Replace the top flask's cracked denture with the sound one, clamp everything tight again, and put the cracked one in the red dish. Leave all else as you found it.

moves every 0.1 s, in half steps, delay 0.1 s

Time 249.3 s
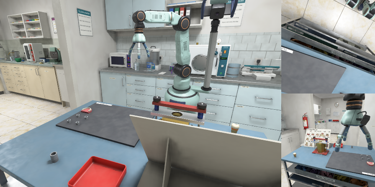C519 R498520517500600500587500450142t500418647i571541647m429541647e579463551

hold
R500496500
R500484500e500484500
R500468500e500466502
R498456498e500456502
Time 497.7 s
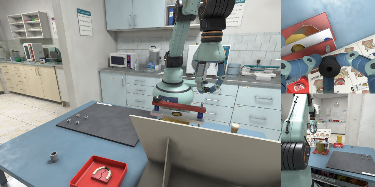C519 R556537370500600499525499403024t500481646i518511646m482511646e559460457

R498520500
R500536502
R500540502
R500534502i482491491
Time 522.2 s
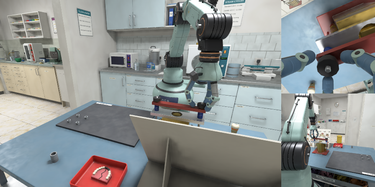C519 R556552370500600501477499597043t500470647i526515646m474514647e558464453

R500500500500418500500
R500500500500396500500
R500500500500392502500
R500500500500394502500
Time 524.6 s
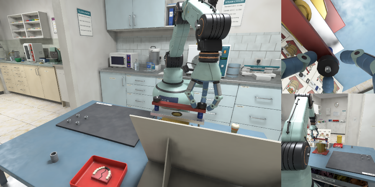C519 R556552370501600500599499512036t500474647i523513647m477513647e558463453

R500500500500474500500t500503499i499499499m502499499
Rt500507497i493495496m509496496
R500502500500506500500t500511494i486491492m515492492
R500500500500542500500t500512495i486491493m516492492
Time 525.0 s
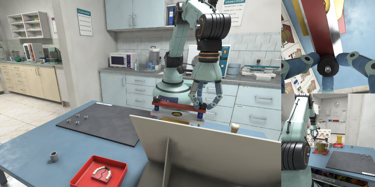C519 R556552370501600500592499540027t500478647i518511646m481511647e558464453

R500498500500584500500i486492493
R500498500500602500500t500512495i485492493
R500498500500608500500t500513494i483492491m516490491
R500498500500608498500
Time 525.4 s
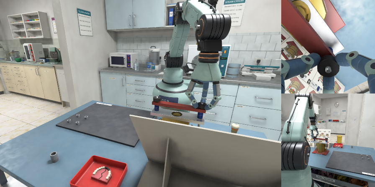C519 R556552369501600500599499489025t500479646i518510646m483511646e558463453

R500498500500606498500
R500498500500606500500
R502498500500608500500
R502498500500606500500
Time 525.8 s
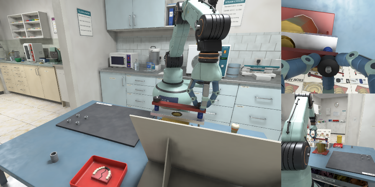C519 R556552370500600499551499414025t500479646i518510645m483510646e558463453

R500498500500608498500
R500498500500608498500
R500498500500608500500
R500498500500608500500
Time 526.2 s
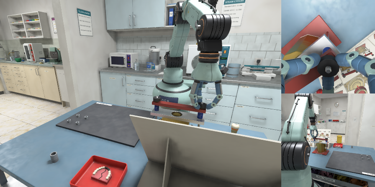C519 R556552370500600499483499401025t500479646i518510645m483510646e558463453

R500498500500604500500i483493492
R500498500500606500500
R500498500500608500500
R500498500498608500500
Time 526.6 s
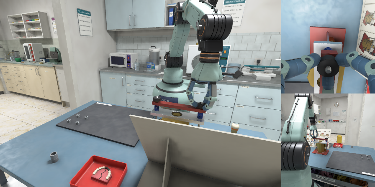C519 R556553370499600500416499445025t500479646i518510646m483510646e559463453

R500498500498604500500
R500498500500606498500
R500498500500606498500
R500498500500606500500
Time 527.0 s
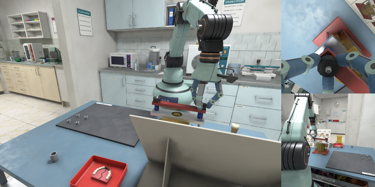C519 R556553370499600500403499524025t500479646i518510646m483510646e559464453

R500498500500608500500
R500498500500606500500
R500498500500602500500t500510496i486494494m513493494
R500498500500566500500t500504499i494498498m505497498
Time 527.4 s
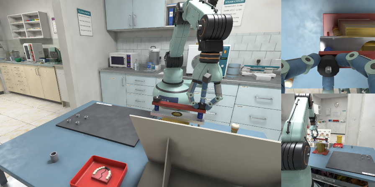C519 R556553370500600501459499591025t500479646i518510646m483510646e559464453

Rt500499500i501500500m499500500
Rt500497500i502502500m497501500
Rt500495500i504503500m496502500
Rt500493500i506504500m493503500
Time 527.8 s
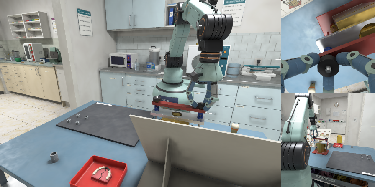C519 R556552369500600501478499597029t500477646i520511646m481512646e559464453

hold
hold
R500500500500460500500
R500500500500420500500
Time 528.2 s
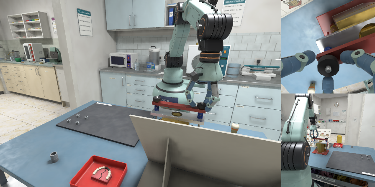C519 R556552370500600501473499596043t500470646i525515646m475514646e559464453

R500500500500408500500
R500500500500406500500t500506500i496497500m505498500
R500500500500404500500t500503500i498499500m502499500
R500500500500412500500t500508497i489494496m511494496
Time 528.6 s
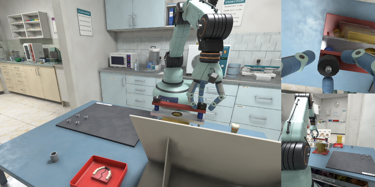C519 R556552370499600501417499555039t500473647i524514646m476514646e559464453

R500500500500446500500t500505500i496498500m504498500
R498500500500480500500t500503501
Rt500501502i504502502m497502502
R500500500500508500500t500502499i498498499m503498499
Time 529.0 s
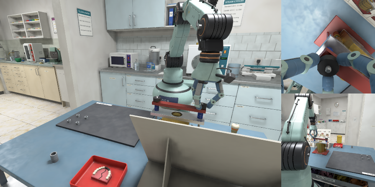C519 R556552370499600501403499525029t500478646i520512646m480511646e559464453

R500500500500542500500t500509496i489493495m511493495
R500500500500578500500t500514493i481489490m519489490
R500500500500592500500i483491492
R500498498500596500500m515490492
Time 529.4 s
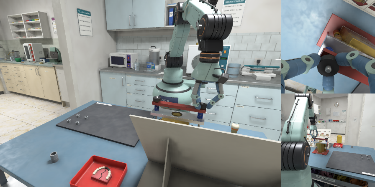C519 R556552370499600501415499553025t500479646i519510645m482511645e559464453

R498498498500594500500
R498498500500590500500t500513494i482492491m515490491
R498498500500554500500t500515493i480490489m518488489
Rt500513494i483492491m515490491
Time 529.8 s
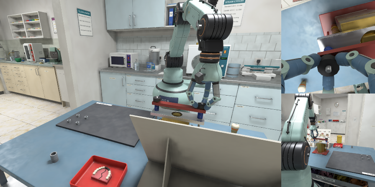C519 R556552370500600501469499595025t500480645i519509645m483510645e559464453

Rt500504499i494497498m505497498
Rt500499500i501501500m499501500
Rt500497500i503502500m497502500
Rt500495500i504503500m496502500
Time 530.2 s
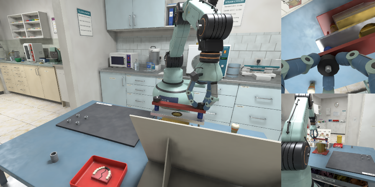C519 R556552370500600501477499597028t500478646i520510646m481512646e559464453

Rt500493500i506504500m494503500
Ri505503501m494503501
Ri503502501m496502501
Ri501502501
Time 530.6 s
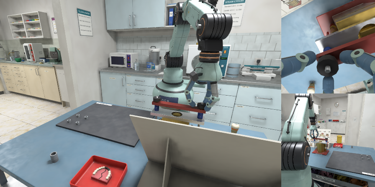C519 R556552370500600501477499597041t500471646i525514646m475515646e558464453

R500488500
R500466500t500499501
R502448512t500491501i507504500m493504500
R503444532
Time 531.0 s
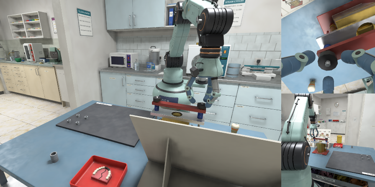C519 R556547370500600501477499597044t500470646i526515647m474515647e559463453

R504444556
R503448578
R504448590
R504450592
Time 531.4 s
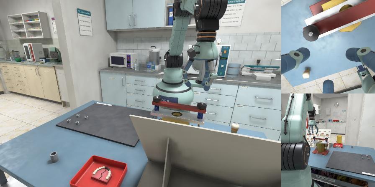C519 R556534386500600500477500597059t500462647i532519647m468519647e559449471

R504454586
R503460570
R502472546
R501486522
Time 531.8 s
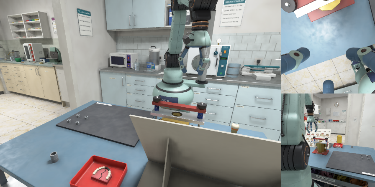C519 R557526401500600500477500597059t500462647i532519647m468519647e559441484

hold
hold
hold
hold
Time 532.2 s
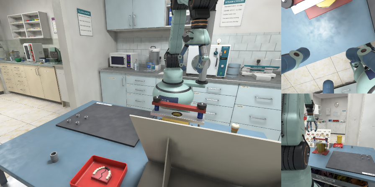C519 R557525402500600501477499597059t500462647i532519647m468519647e559440487

hold
hold
hold
hold
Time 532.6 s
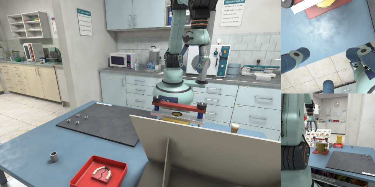C519 R557525402500600501477499597059t500462647i532519647m468519647e559440486

hold
hold
hold
hold
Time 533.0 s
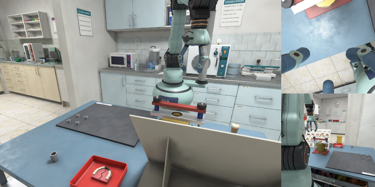C519 R557525402500600501477499597059t500462647i532519647m468519647e559440486

done
